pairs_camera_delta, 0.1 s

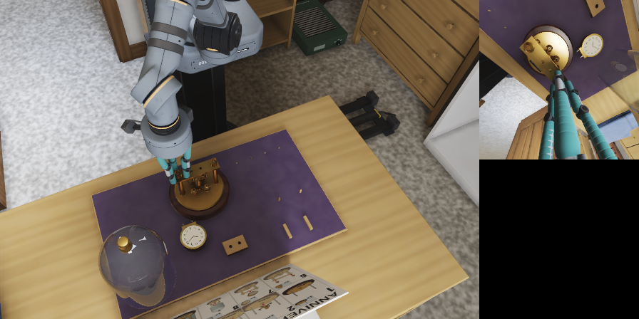R -151 33 968, 0 54 84, 48 74 -47, 25. Base. Camera 975, 0 -54 -84

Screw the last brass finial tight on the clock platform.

position x=+0 y=+0 z=+0 rotation rx=+0.1 ry=-0.1 rz=-0.2 | base forward=+0 left=+0 turn_left=+0.0
